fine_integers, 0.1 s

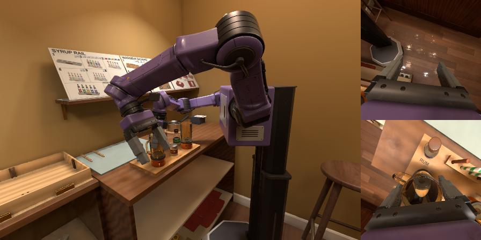R 467 95 143, 20 3 -98, 17 -99 1, 88. L 372 404 235, -51 22 -83, 40 92 0, 88. Base. Camera 241 820 428, 13 -96 -23, -99 -12 -4
46680,9477,14339,-31023,-2629,-3236,8807,37157,40355,23485,-5289,-25095,-1561,8806,0,0,0

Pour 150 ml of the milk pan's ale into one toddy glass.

46578,9431,14826,-31045,-2352,-3108,8807,37150,40335,23506,-5288,-25096,-1566,8806,-1,1,5
